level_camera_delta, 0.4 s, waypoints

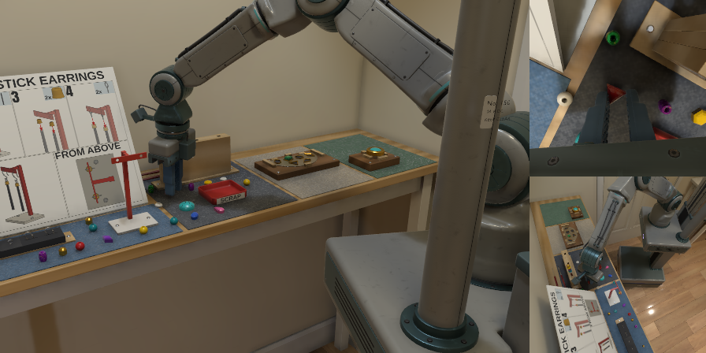R -192 431 1026, -5 100 7, 39 -4 92, 17. Camera 455, 0 37 93, 100 -1 0

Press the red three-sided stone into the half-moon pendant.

R541461526499503499483
